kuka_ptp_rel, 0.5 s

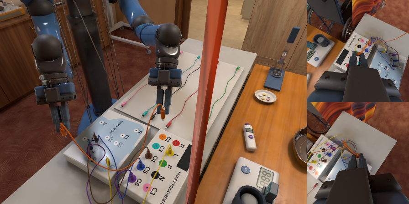R joints 4 55 85 -8 -106 9, 749 -296 238, 55 -18 -82, -31 -95 0, 12. L joints -13 78 34 17 -74 -29, 852 -20 253, 53 -40 -75, -66 -75 -6, 12. Torso joints 532. Base. Camera 1226 -264 677, -65 37 -66, 50 86 -1

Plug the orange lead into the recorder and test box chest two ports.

R: PTP_REL {A1 -6.67, A2 -4.49, A3 -3.04, A4 -3.56, A5 6.67, A6 6.01}
R: GRIP(0.0)
L: PTP_REL {A1 0.17, A2 -8.61, A3 9.92, A4 0.75, A5 -7.87, A6 0.22}
L: GRIP(0.0)
